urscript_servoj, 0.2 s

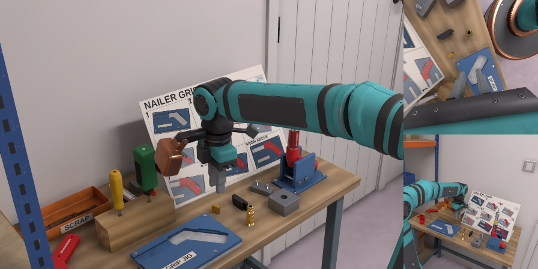R joints -69 -14 120 2 75 -77, 212 413 903, -2 1 -100, -57 -82 0, 24. Base. Camera -683 -73 1615, 75 44 -49, 48 -87 -4
servoj([-1.2067, -0.2509, 2.0860, 0.0269, 1.3034, -1.3391])
rq_move(199)
set_base([0.000, 0.000, 0.0000])

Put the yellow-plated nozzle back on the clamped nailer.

servoj([-1.0604, -0.2802, 2.1593, -0.0004, 1.2580, -1.4607])
set_base([0.000, 0.000, -0.0005])
